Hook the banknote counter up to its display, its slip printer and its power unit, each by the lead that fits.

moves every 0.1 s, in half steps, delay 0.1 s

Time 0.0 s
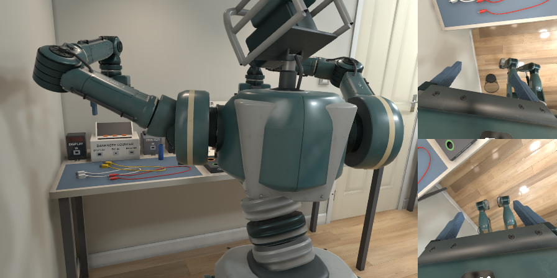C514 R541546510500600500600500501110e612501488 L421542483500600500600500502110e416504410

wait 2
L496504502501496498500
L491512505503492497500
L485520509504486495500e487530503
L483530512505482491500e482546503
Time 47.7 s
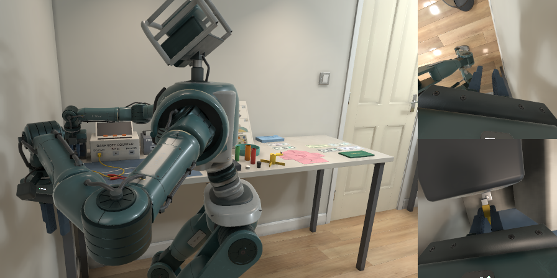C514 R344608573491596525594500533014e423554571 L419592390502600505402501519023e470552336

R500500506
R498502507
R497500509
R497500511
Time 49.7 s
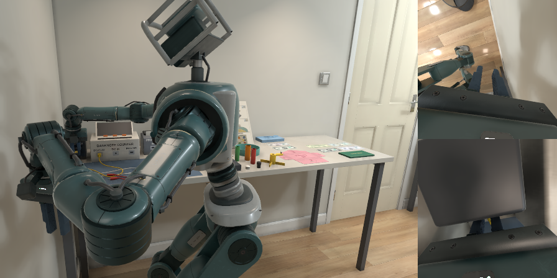C514 R343608579492597524594499533014e422553570 L419592390501600505402501519023e470552336

R499502504501500502500
hold
R501502502502500501500
R501502498
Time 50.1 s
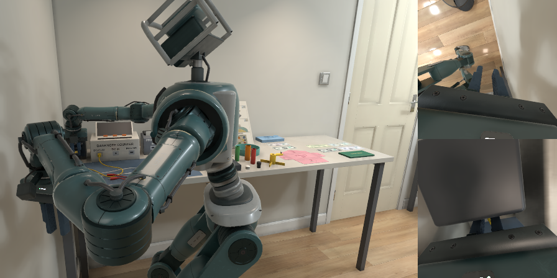C514 R343608579492597524594500533014e422553570 L419592390501600505402501519023e470552336

hold
hold
R501500498500500500512
hold
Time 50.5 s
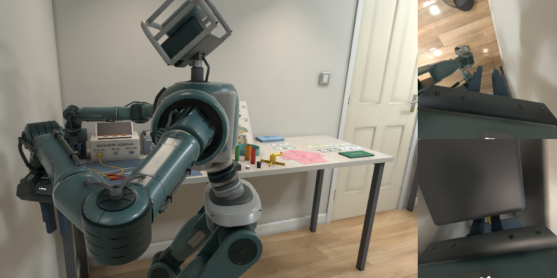C514 R343608579491596526594500533015e422553570 L419592390502600505402501519023e470552336

hold
hold
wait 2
R503480495 L512490486
R505456490 L526480469
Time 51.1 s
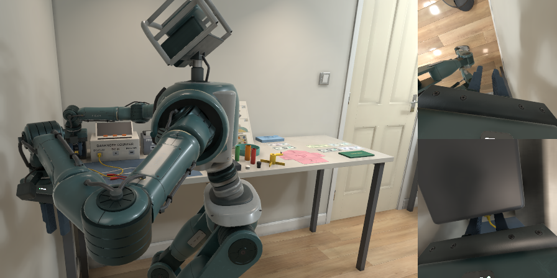C514 R343608578491596526594500533026e422553570 L419592390502600505402501519023e470552336

R513422481 L546466445
R522406470498498501500 L559456430
R535414444493482504500 L565450424
R545434414488464508500 L562452427
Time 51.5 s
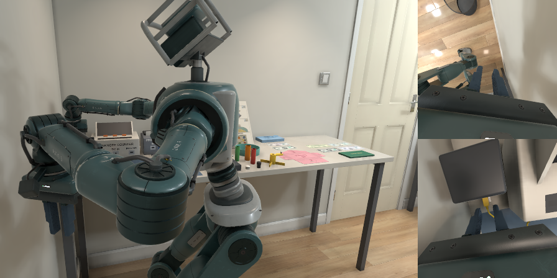C514 R345594574491596525594500534026e424548574 L428585380501600505402500519023e486539332

R552452395484454509500 L546464445
R553460384482450510500 L532476461
R555464382480448510500 L515488481
R555462382480448510500 L504496493
